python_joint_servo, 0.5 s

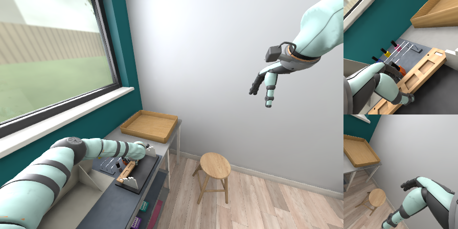R joints 118 73 -75 99 -120 103 -158, 494 -201 558, 0 0 -100, 100 0 0, 81, tips 13 -10 103, 18 89 104, 3 90 105. L joints 75 47 -105 71 84 -83 161, 549 348 59, 7 -2 -100, -21 -98 1, 40, tips 15 -10 105, 17 -63 106, 3 -63 105. Torso joints 302. Base. Head 9 27. Camera 121 14 696, 85 14 -51, 16 -99 -1
right.servo_j([2.061, 1.272, -1.314, 1.732, -2.097, 1.798, -2.766])
right.gripper.move(0.081)
right.move_thumb(0.013, -0.010, 0.103)
right.move_index(0.018, 0.089, 0.104)
right.move_middle(0.003, 0.090, 0.105)
left.servo_j([1.309, 0.816, -1.834, 1.247, 1.458, -1.446, 2.810])
left.gripper.move(0.040)
left.move_thumb(0.015, -0.010, 0.105)
left.move_index(0.017, -0.063, 0.106)
left.move_middle(0.003, -0.063, 0.105)
torso.move(0.302)
base.move(0.000, 0.000, 0.000)
head.move(0.162, 0.464)

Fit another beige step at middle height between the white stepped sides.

right.servo_j([2.062, 1.272, -1.314, 1.733, -2.097, 1.799, -2.765])
left.servo_j([1.309, 0.816, -1.834, 1.248, 1.457, -1.446, 2.811])
left.gripper.move(0.053)
left.move_thumb(0.013, -0.007, 0.105)
left.move_index(0.018, -0.073, 0.105)
left.move_middle(0.003, -0.071, 0.105)
head.move(0.168, 0.466)
